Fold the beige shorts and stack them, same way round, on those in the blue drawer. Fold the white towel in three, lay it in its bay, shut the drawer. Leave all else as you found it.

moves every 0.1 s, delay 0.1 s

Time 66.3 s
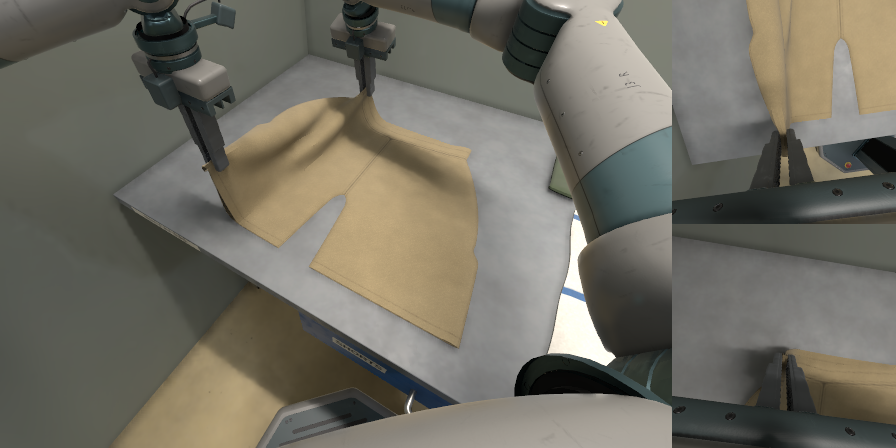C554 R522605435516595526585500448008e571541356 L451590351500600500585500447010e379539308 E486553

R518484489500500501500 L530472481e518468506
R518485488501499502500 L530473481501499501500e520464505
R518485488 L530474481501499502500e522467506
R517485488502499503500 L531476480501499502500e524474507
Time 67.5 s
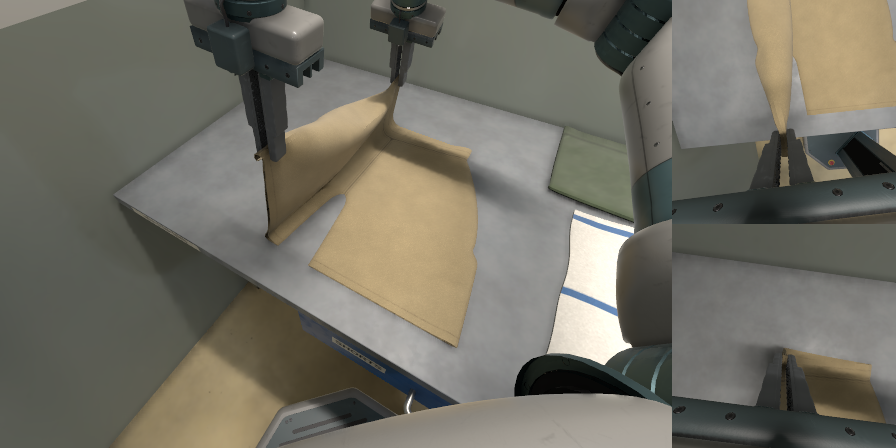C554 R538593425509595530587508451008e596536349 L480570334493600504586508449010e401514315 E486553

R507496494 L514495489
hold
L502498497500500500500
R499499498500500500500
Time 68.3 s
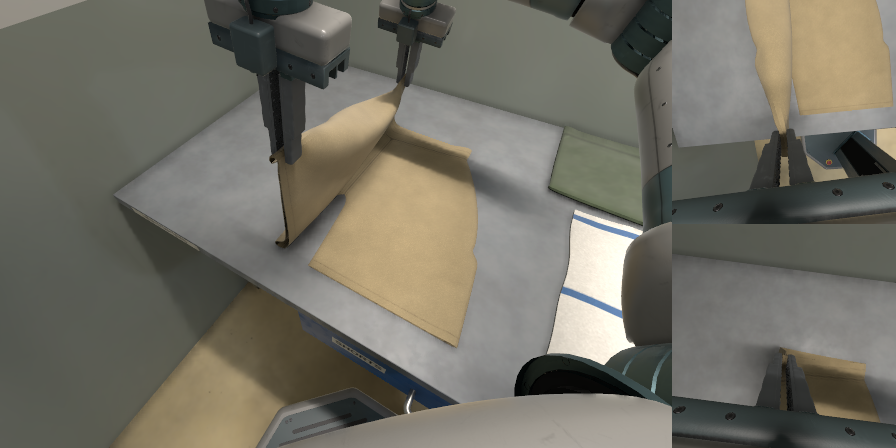C554 R541593423508595531587509451008e600535347 L484568331492600504586509449010e406512316 E486553

R499498500 L497499498
hold
hold
hold
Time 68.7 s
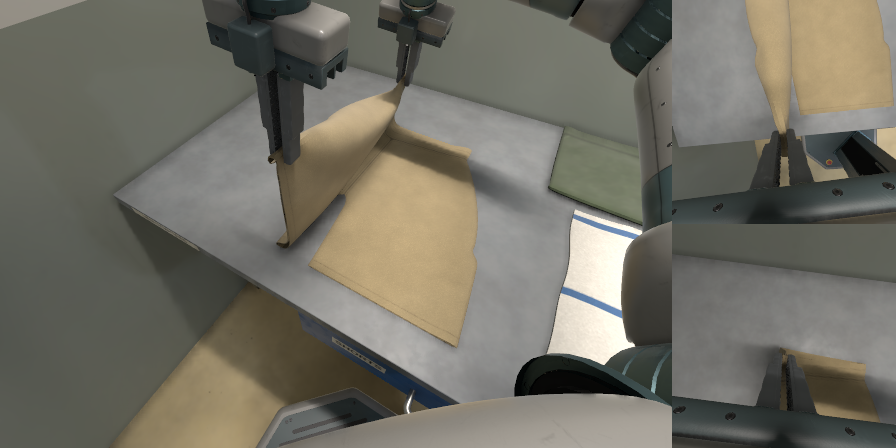C554 R541593423508595531587509451008e600535347 L484568331492600504586509449010e406512315 E486553

hold
hold
hold
L499499499
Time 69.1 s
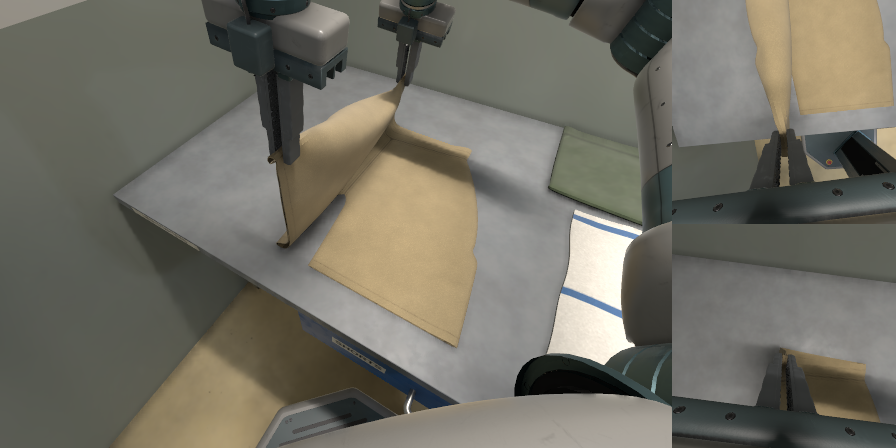C554 R541593423508595531587509451008e600535347 L484568331492600504586509449010e406512315 E486553

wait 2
R499499499
hold
R498499499
R495498500 L496499499 B499499499
R490498502500499500500 L492499500500499500500 B497497496
R484498504 L488499501 B495495494
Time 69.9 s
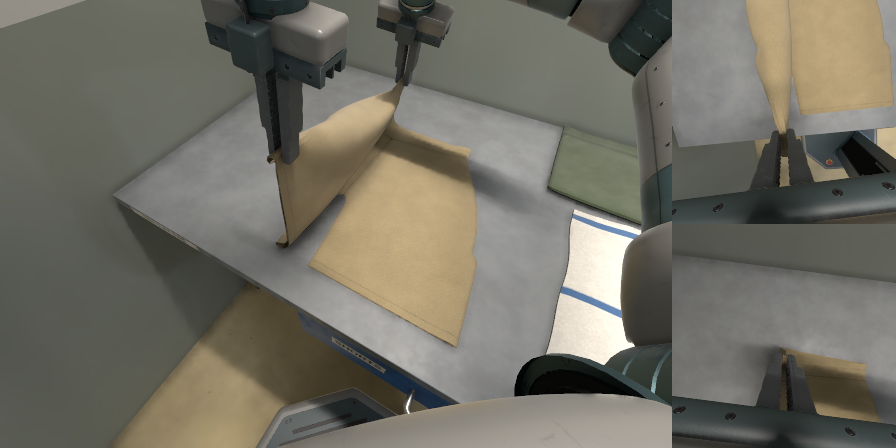C554 R540593424508595531587509451008e599535348 L483568331492600504586509449010e406512315 E486553

R478498506501498500500 L484498502500498500500 B494494492
R472498508501497500500 L480499503501498500500 B492493490
R466499510501497500500 L475499504500497500500 B491492488
R462498510501497500500 L472499504500497501500 B490491487
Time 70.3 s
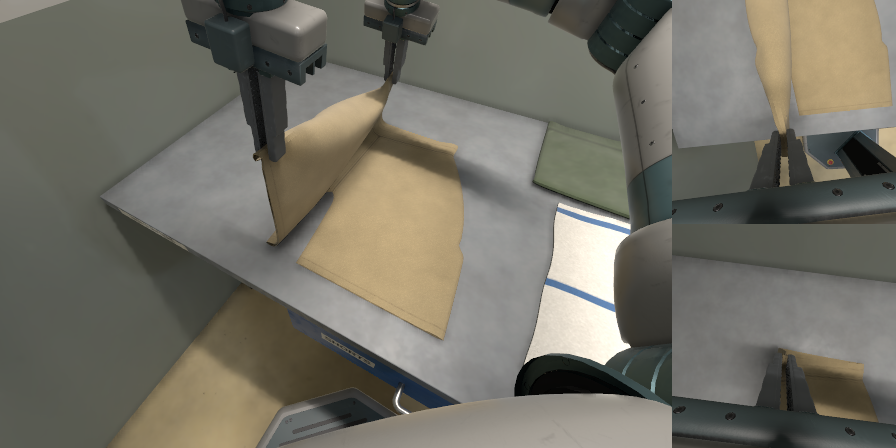C554 R533593426507595531588509453008e593535350 L478568332492600504587509451010e401512314 E486553

R458498511501497500500 L470499504500496501500 B490490486
R456498511501496500500 L468499505500496500500 B489489486
R454498511501496500500 L467499505500496500500 B488489486
R454499511501496500500 L467499504500496500500 B488489485
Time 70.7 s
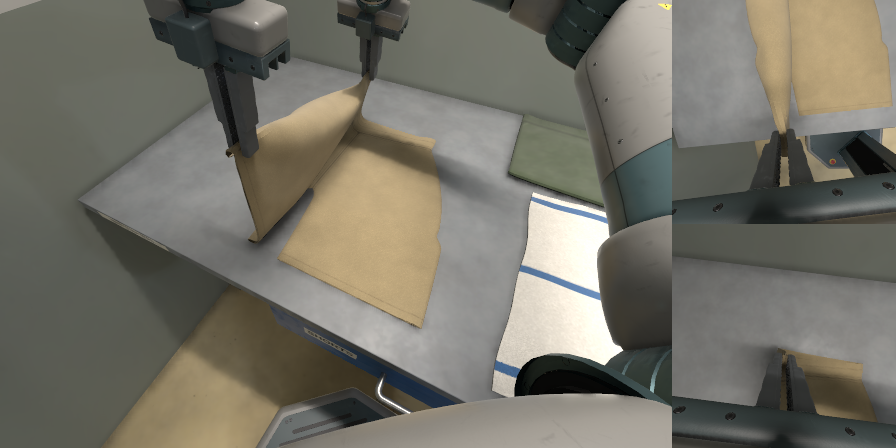C554 R519593430506595531590509456008e580535354 L468568334492600504589509455010e393514311 E486553

R455498510501496500500 L468499503 B489489485
R458499509500496500500 L470499503500497501500 B490490487
R461500508500497500500 L472500503500497500500 B491491488
R465499506501497500500 L475499502500497500500 B492492489
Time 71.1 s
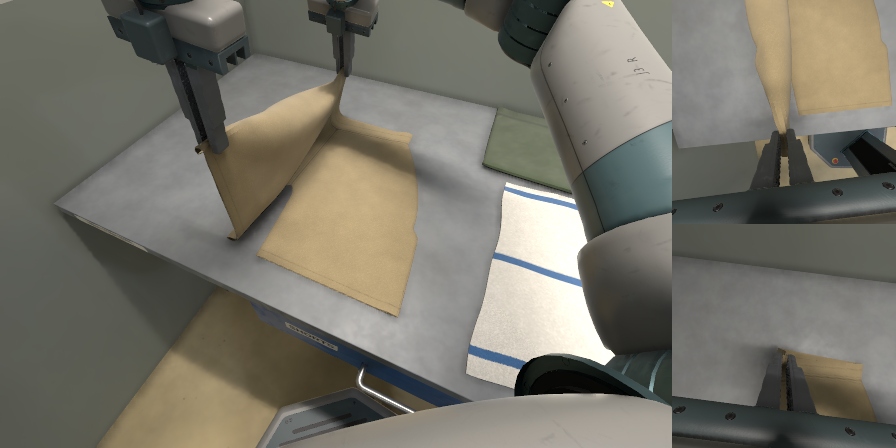C554 R505593434504595531591509460008e566535357 L458568336491600503590509458010e385516307 E486553

R470498505501498500500 L478499501501497500500e483502489 B493494491
R477498504501498500500 L483499500 B494495493
R483498502 L487499500 B496497495
R490499501 L493499500500499500500
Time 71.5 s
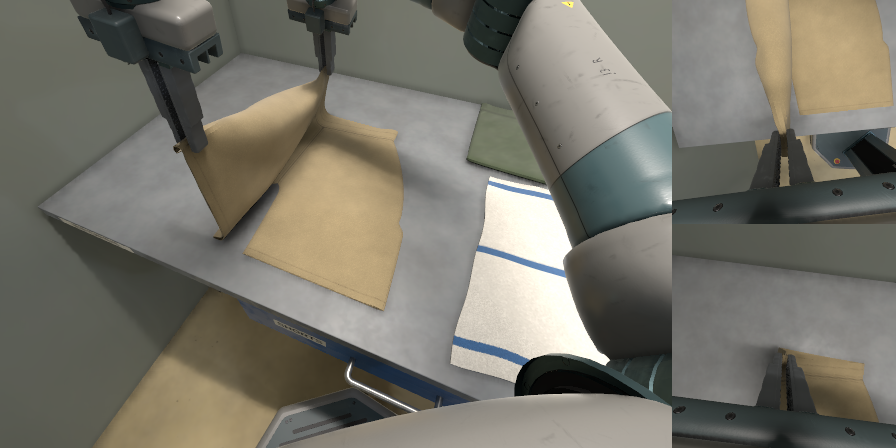C554 R495593436504595532592509463008e556536357 L451568337491600504592509461010e380517303 E486553

hold
hold
hold
hold
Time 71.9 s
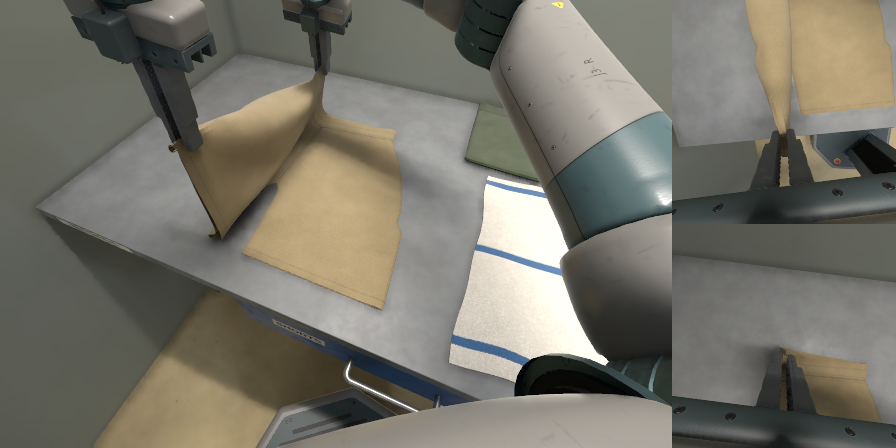C554 R494593436504595532592509463008e554536356 L450569337491600503592509461010e379517302 E486553

R501498498
hold
hold
hold
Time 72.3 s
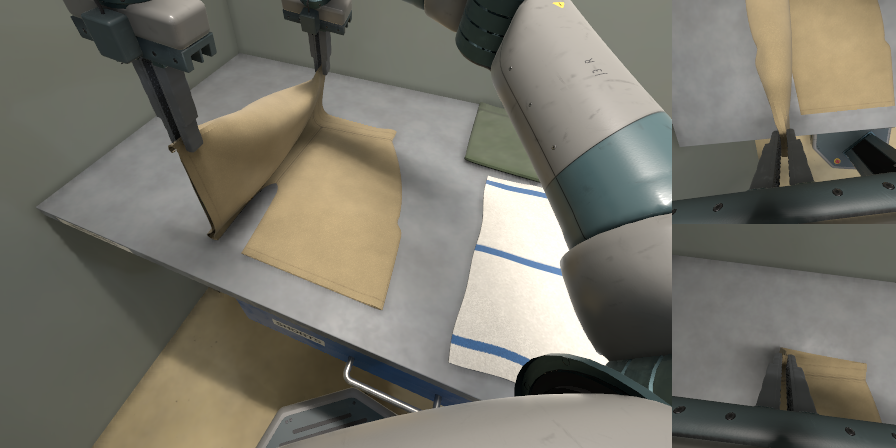C554 R494593436504595532592509463008e554536356 L450568337491600504592509461010e379517302 E486553

hold
hold
hold
hold
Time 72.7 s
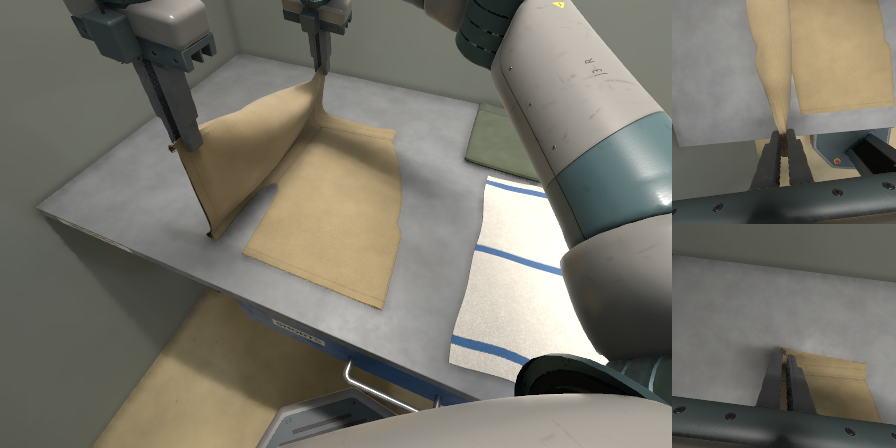C554 R494593436504595532592509463008e554536356 L450568337491600504592509461010e379517302 E486553

hold
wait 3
R505499497 L508500496e505493501
R510500495500499500500 L516501493e510485501
R515501493 L524503489501499501500e516483504
